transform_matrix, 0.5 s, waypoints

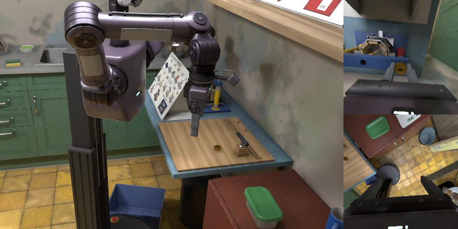R 405 -312 400, 0 0 -100, 0 -100 0, 110. L 318 794 206, 0 0 -100, -44 90 0, 31. Base. Camera 487 -1134 842, -17 87 -46, 98 21 5
right matrix: 1.000 0.000 -0.002 0.405 0.000 -1.000 0.000 -0.312 -0.002 0.000 -1.000 0.400; gripper: 0.110
left matrix: -0.899 -0.439 0.002 0.318 -0.439 0.899 0.005 0.794 -0.004 0.004 -1.000 0.206; gripper: 0.031
base: 0.000 0.000 0.000

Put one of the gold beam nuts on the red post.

right matrix: 1.000 0.000 -0.001 0.406 0.000 -1.000 0.002 -0.311 -0.001 -0.002 -1.000 0.400
left matrix: -0.897 -0.443 0.002 0.318 -0.443 0.897 0.002 0.792 -0.003 0.001 -1.000 0.205; gripper: 0.045
base: 0.000 0.001 0.001
